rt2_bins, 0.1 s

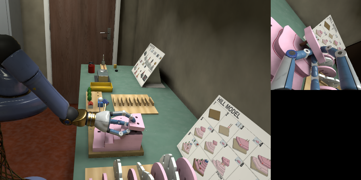R 583 -316 132, 99 -10 -14, -3 -91 42, 16, tips 0 -15 143, 20 11 146, -11 1 142. Base. Camera 389 -1132 617, 22 90 -36, 98 -20 9

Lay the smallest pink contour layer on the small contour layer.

0 128 128 128 124 128 128 252 128 128 128 129 127 129 128 128 128 128 128 128
